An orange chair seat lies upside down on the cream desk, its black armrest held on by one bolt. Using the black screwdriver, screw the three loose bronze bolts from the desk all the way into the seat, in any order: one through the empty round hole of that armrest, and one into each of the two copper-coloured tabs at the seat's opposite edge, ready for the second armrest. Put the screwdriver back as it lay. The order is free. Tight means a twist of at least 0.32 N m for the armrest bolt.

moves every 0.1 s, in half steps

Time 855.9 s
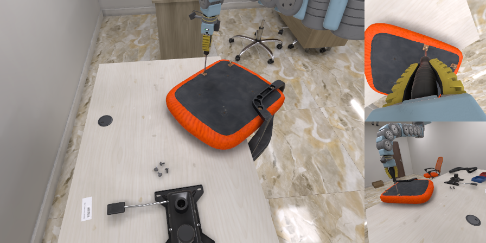C551 R526655487499600499527501596018e549566440

R500496498502476498500
R500492500500482498500
R500490502500486500500
R502494502500454500500
R498498500500414498500
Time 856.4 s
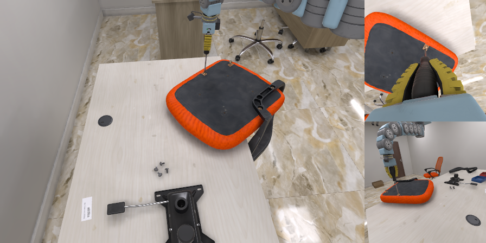C551 R526654487499600500508500600018e548564440

R500498502500396498500
R498498498500392500500
R500498500498390500500
R500500500498390500500
R500500502500390502500
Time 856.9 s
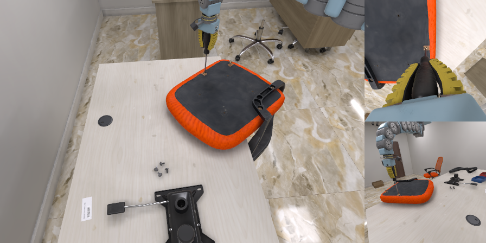C551 R526654487501600500414500551018e548559444

R498496500500390502500
R500498500500390500500
R500500500498390500500
R500498500498390500500
R500500502500388500500
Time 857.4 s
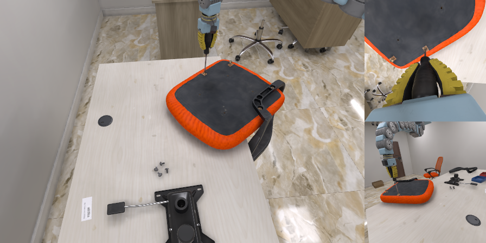C551 R525654487500600500414500449018e551555448

R498498502500388500500
R498500500498390502500
R498500500498390502500
R500502498500390500500e516516502
R500500500500390502500
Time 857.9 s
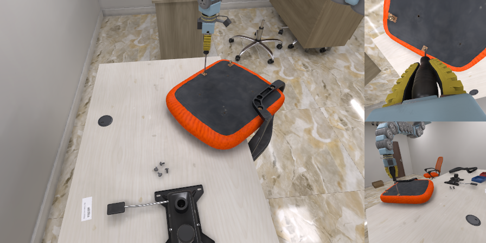C551 R525654487500600500504500400018e556559449

R500498502500390500500
R500500502500392500500
R498504498498394502500
R500502502500394502500
R502500504502396500500
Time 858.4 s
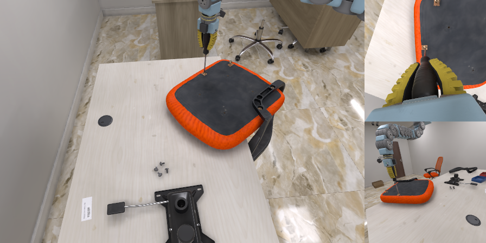C551 R525654487500600500588500453018e560566448

R500502500500426500500
R500502498500470500500
hold
hold
hold
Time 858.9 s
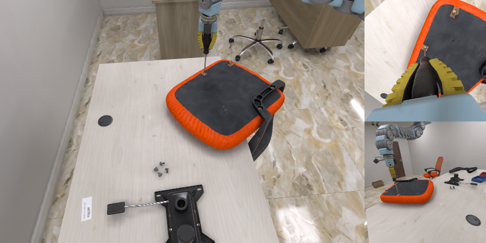C551 R525654487500600500599500484018e560566447

R502502498
hold
R502504500
hold
R500504498
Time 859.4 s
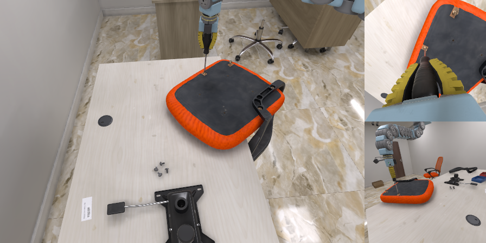C551 R525654487499600500599501484018e560566448

hold
hold
R502502500
hold
hold
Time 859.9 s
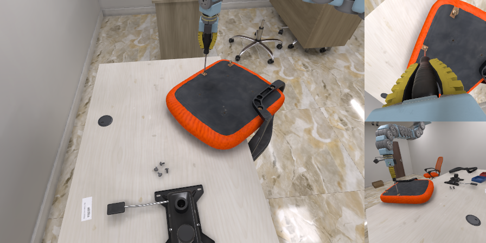C551 R525654487499600500599501484018e560566448

R502502498
hold
R502504498
hold
hold
R500502500
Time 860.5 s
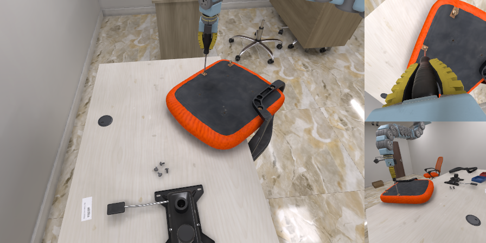C551 R525654487499600501599501484018e561565448

hold
hold
R500502498
hold
hold
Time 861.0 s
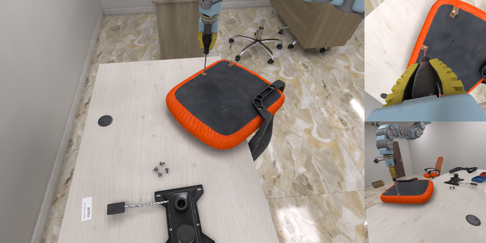C551 R525654487500600501599500484018e560565447

R502504500
hold
hold
R500504498
hold
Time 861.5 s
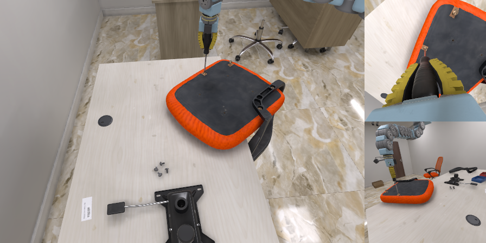C551 R525654487499600500599501484018e560566448

R500502498
hold
hold
hold
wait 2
R500504498498514500500
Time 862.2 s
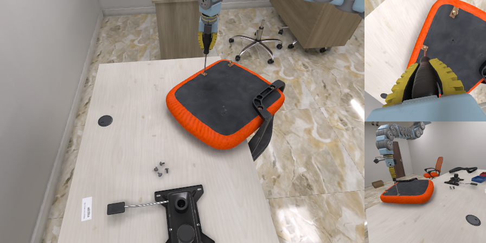C551 R525654487500600500598501483018e560565448

R500504498498522500500
R500504498500490498500
R500504498500458498500
R500504498500478500500
R502504498500512500500
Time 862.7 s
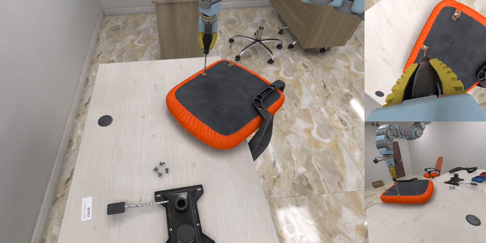C551 R525654487500600500599500490018e560566447

R502504500500516500500
hold
R500504498500502500500
R500504498
hold
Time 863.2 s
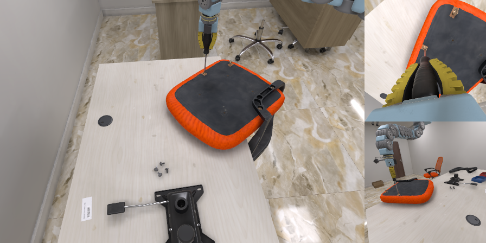C551 R525654487500600500599500484018e560566447

R502500500
R500498500
hold
hold
hold
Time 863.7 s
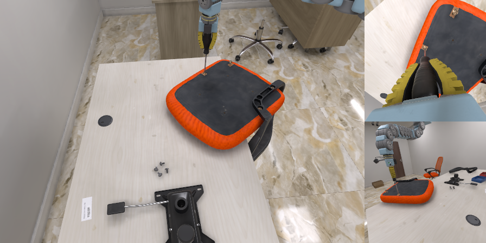C551 R525654487500600500599500484018e560566447

R500500502
hold
hold
R500500498
R500502498
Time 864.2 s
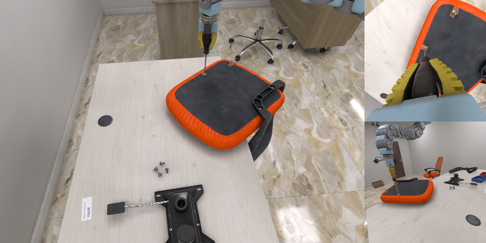C551 R525654487500600500599500484018e560566447

hold
R500504500500502500500
R500504500500514500500
R500504498500520500500
R500504498500490500500
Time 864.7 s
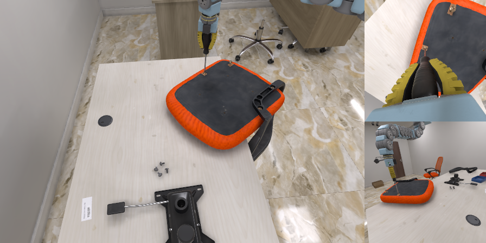C551 R525654487500600500597500476018e560566447

R502504498500460500500
R502504498500478500500
R502504500500512500500
R502504500500516500500
hold
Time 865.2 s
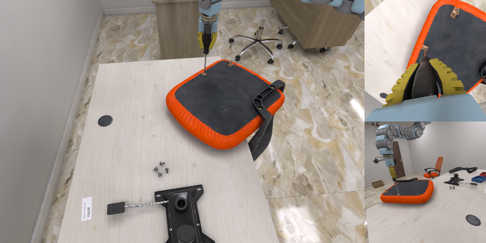C551 R525654487500600500599500485018e560566447

hold
R502502500
hold
R502502502
hold
hold
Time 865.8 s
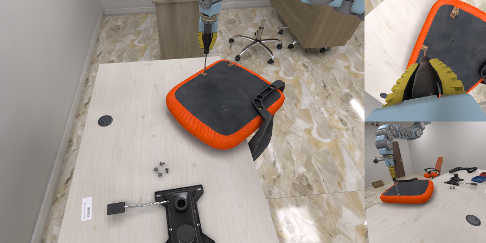C551 R525654487500600500599500485018e560566448

R502504500500504500500
R502504500500516500500
R502504500500520500500
R502504500500490500500
R502504500500460500500
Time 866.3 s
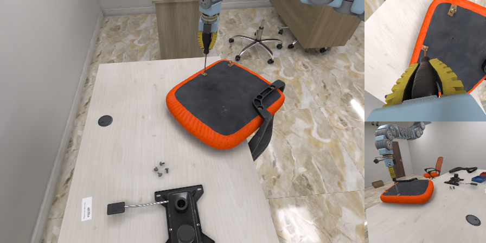C551 R525654488499600500598501482018e560567448

R500504498502478498500
R500504498502512498500
R502504500500516500500
hold
hold
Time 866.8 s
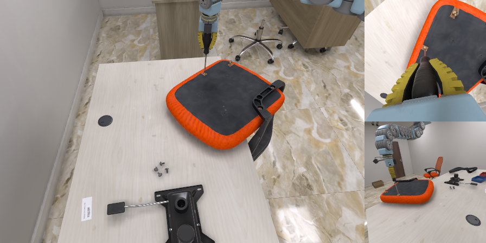C551 R525654488500600500599500485018e560567448

hold
R500502498
R500502496
R500502496
hold
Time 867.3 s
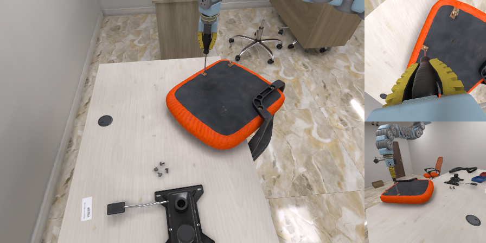C551 R525654487500600501599500485018e560566447

hold
R500504496498502500500
R500504496498514500500
R500504496498520500500
R500504498498490500500
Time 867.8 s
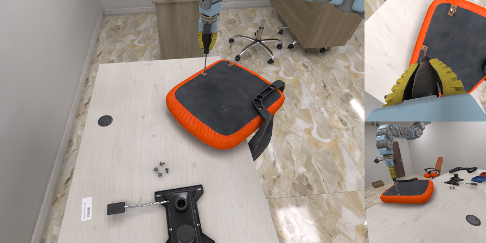C551 R525654487500600501597500476018e560565448

R498504498498460500500
R498502498500480500500
R498498498500512500500
R500498500498516500500
hold
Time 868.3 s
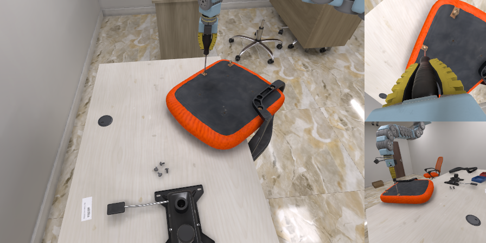C551 R525654487500600500599500485018e560567447

hold
hold
R502502500
R502504500500508500500
R500504500500546500500
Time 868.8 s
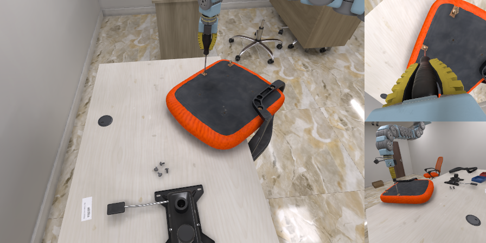C551 R525655487500600500599500484018e560567447

R502504500500588500500
R502504500500606500500
R504504500500608500500
R504504500498610500500
R504504500498610500500e500502502
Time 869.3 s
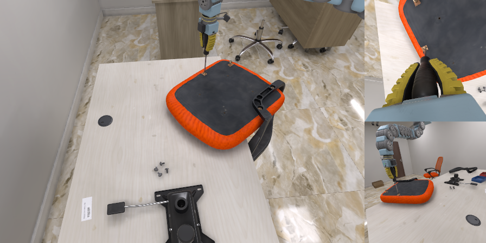C551 R525655487499600500543500410018e560566448

R502504498498610498500
R502504498498610498500
R504504498498610498500
R504504498498610500500
R502504496498610498500
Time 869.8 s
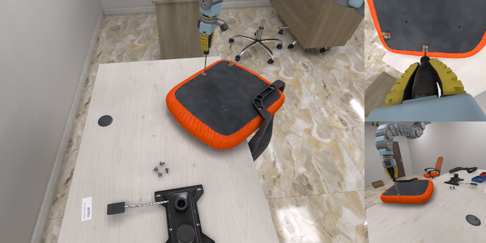C551 R526655488499600501443500418018e558561449

R502504496498612498500
R502504496498614498500
R502504498498614500500
R500504496498614500500
R500504496498614500500
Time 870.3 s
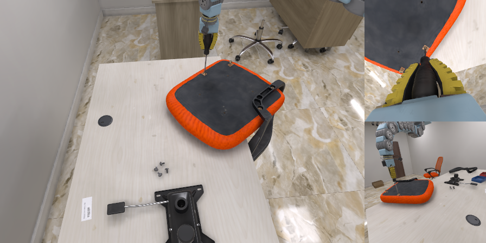C551 R526655488500600501401500513018e552556449

R500504498498614500500
R500504498498614500500
R500504496498614500500
R500504496498614500500
R500504498498614500500
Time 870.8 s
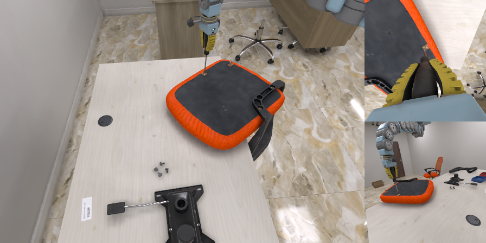C551 R526655487500600500466500594018e549559445

R500504498500614500500
R500504498500588500500
R500504500500540500500
hold
hold
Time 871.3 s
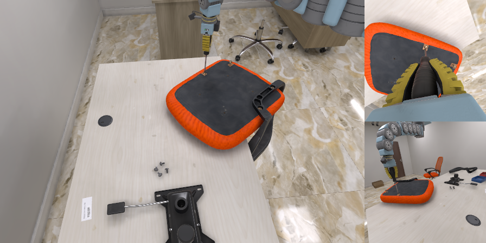C551 R526655487500600500527500596018e548564442

R500500500500486500500
R500494500500476500500
R500492500500482500500
R500492500500486500500
R500496500500452500500
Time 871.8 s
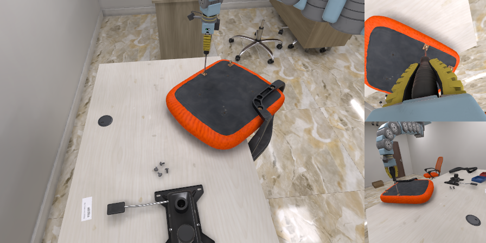C551 R526654487500600500515500599018e548561442

R500498502500410500500
R498496502500392500500
R498496500500390500500
R500498500498388500500
R500500502498390500500
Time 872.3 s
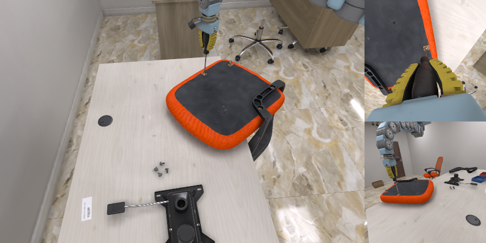C551 R525654487501600500425501566018e549556446

R500498502498390502500
R500498500498390502500
R500498502500390502500
R498500500500390502500
R498500500500390500500e523518503
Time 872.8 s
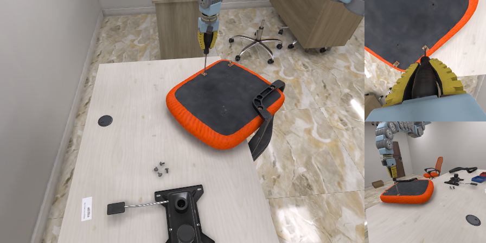C551 R525654487500600500406500466018e553556449

R500500500500388500500
R500502500498388500500
R500502500498390500500
R498500500500392502500
R500502500500394502500
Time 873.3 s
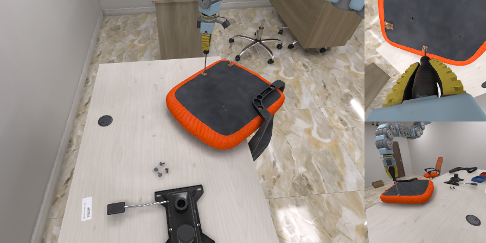C551 R525654487500600500484500401018e559564448

R500500500500394500500
R500500502500394500500
R500500500500396500500
R500502498500396500500
R500502500500394500500
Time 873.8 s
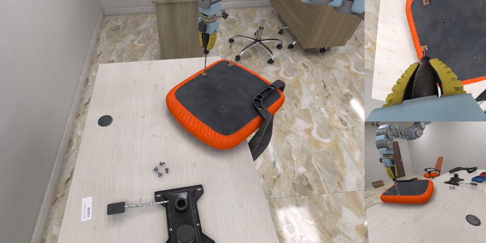C551 R525654487500600500575500434018e560566447

R500502500500394500500
R500502500500424500500
R500500500500468500500
R500500500500492500500
hold
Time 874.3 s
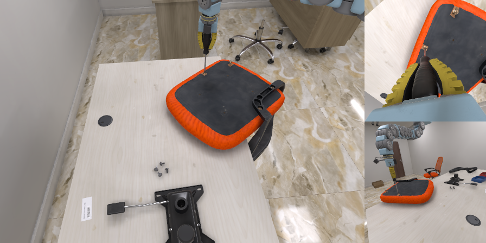C551 R525654487500600500599500484018e559567447

hold
hold
R502500500
R502502500
R502504500
hold
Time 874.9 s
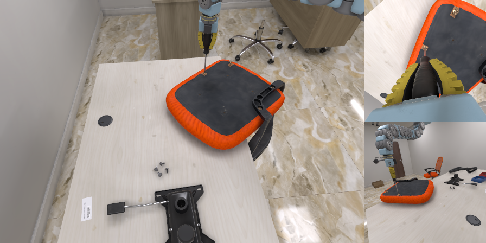C551 R525654487500600500599500484018e560567447

hold
R500502498
hold
R502502500
hold
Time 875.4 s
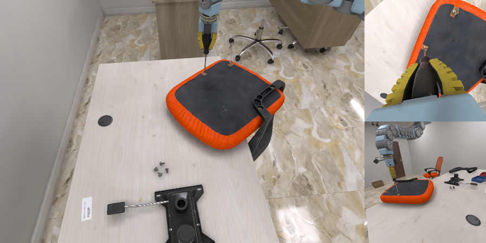C551 R525654487500600500599500484018e560567447

hold
hold
R502504500
hold
hold
R500502498
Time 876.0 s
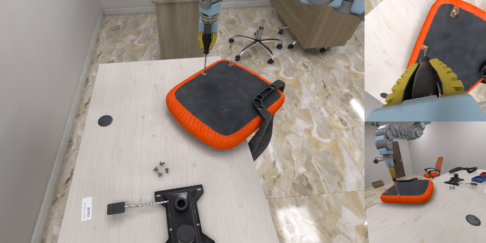C551 R525654487499600499599500484018e560567447

hold
hold
R502502500
hold
R502504500
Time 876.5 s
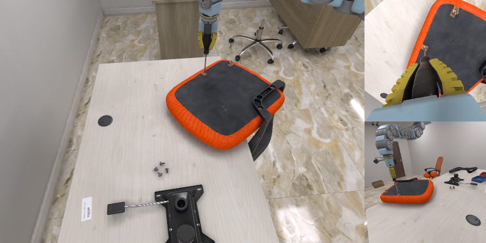C551 R525654487500600500599500484018e560566447

hold
hold
R500502498
hold
hold
R502502500
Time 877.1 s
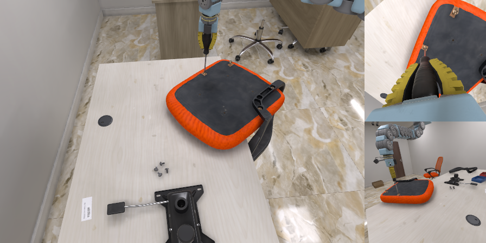C551 R525654487500600500599500484018e560566447

hold
R502504500500502500500
R502504500500514500500
R500504500500520500500
R500504498502490498500
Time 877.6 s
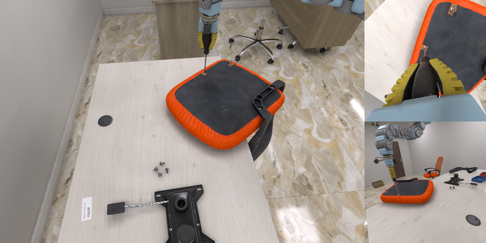C551 R525654487499600500598501478018e560567448

R500504498502460498500
R502504500500478500500
R502504500500512500500
R502504500500516500500
hold
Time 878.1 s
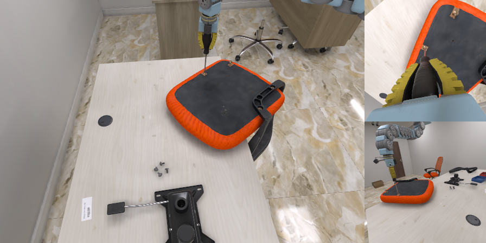C551 R525654487500600500599500485018e560566447

hold
hold
R500500498
R500498498
hold
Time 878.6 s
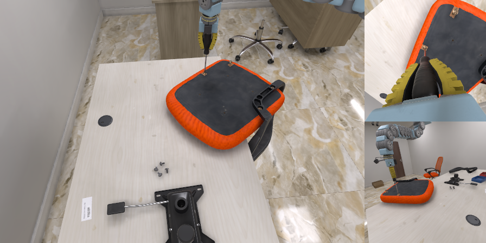C551 R526654487500600500599500485018e560566448

R498498502
hold
hold
hold
hold
R502500498
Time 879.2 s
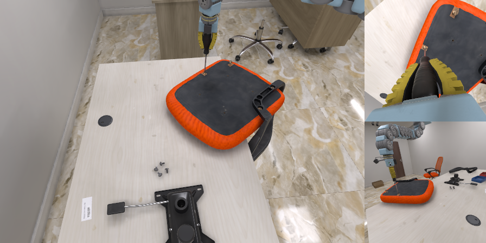C551 R525654487500600500599500485018e560566447

R502502498
R500502500500504500500
R498500502500514500500
R498500500500520498500
R500500500500490500500
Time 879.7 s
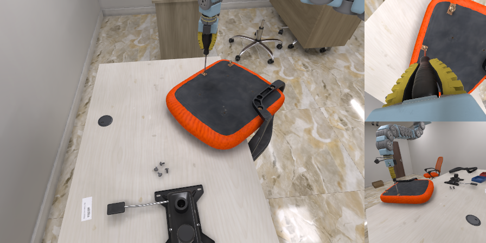C551 R525654487500600500597500477018e560567447

R502500500500458500500
R502500500500478500500
R500500500500512500500
R500498500500516500500
hold
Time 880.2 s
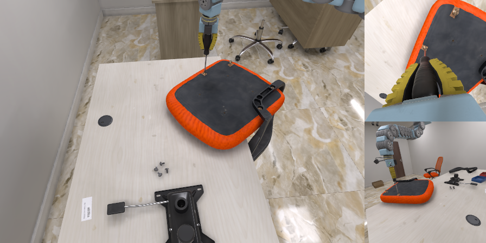C551 R526655487500600500599500485018e560566447

hold
hold
R500502500
R500506500500508500500
R500504500500548500500
R500504500500588500500e502510496
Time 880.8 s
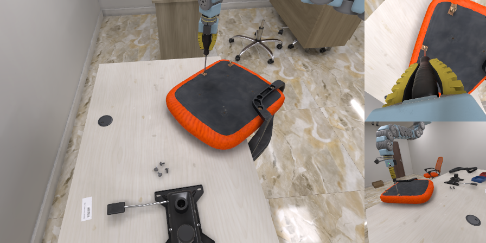C551 R525655487500600500595500469018e560567447

R502504500500604500500
R504504500500608500500
R504504500500610500500e505524493
R504504500498610498500
R502504500500610500500
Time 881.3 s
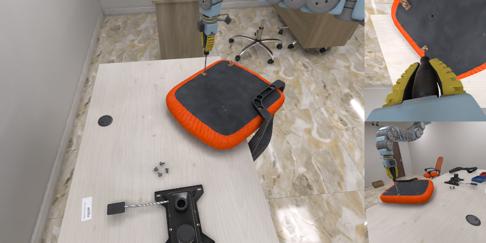C551 R526655487500600500523500403018e561572446

R500504500500612498500
R502506500500612500500
R500506500500612500500
R502506500502610500500
R502506500500608498500
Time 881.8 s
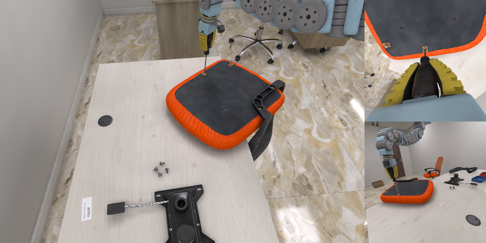C551 R526655487499600500426499433018e559581441

R502504500500608498500
R502504498500610498500
R502506498502610498500
R502506500500610498500
R504504500500610500500
